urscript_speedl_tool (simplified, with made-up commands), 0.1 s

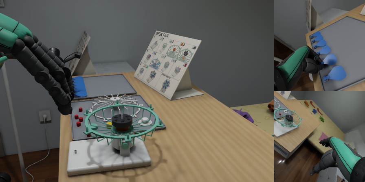R -151 120 274, 0 100 0, 92 0 40, 96, tips 15 -12 123, 21 106 124, 4 106 125, -13 107 122, -28 104 102. L -321 416 1165, 24 97 6, 27 -1 -96, 0, tips 15 -36 124, 16 -58 126, 7 -44 71, -10 -40 62, -21 -39 56. Base. Camera 442, 0 34 94, 100 1 0

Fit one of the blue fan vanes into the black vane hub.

right: speedl(in_tool([0.000, 0.000, 0.000, 0.00, 0.00, 0.00]), a=5)
right: rq_move(0)
right: set_thumb([0.000, 0.000, 0.000])
right: set_index([0.000, 0.000, 0.000])
right: set_middle([0.000, 0.000, 0.000])
right: set_ring([0.000, 0.000, 0.000])
right: set_little([0.000, 0.000, 0.000])
left: speedl(in_tool([0.000, 0.000, 0.000, 0.00, 0.00, 0.00]), a=5)
left: rq_move(254)
left: set_thumb([0.000, 0.000, 0.000])
left: set_index([0.000, 0.000, 0.000])
left: set_middle([0.000, -0.001, -0.015])
left: set_ring([0.000, -0.009, -0.006])
left: set_little([0.000, 0.000, 0.000])
set_base([0.000, 0.000, 0.00])
